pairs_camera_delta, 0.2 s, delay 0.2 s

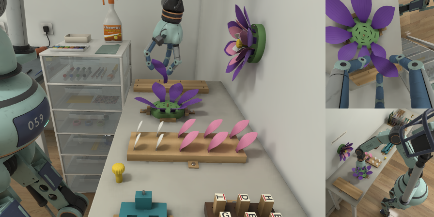R -1 -138 793, -17 80 58, -66 -53 54, 50, tips 0 -33 146, 30 17 147, -28 16 146. Base. Camera 365, 3 -90 -44

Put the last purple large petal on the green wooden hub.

position x=-34 y=+41 z=-18 rotation rx=+0.6 ry=-22.5 rz=-10.6 grip=-1 index index_x=-1 index_y=+0 index_z=+0 middle middle_x=+1 middle_y=+0 middle_z=+0
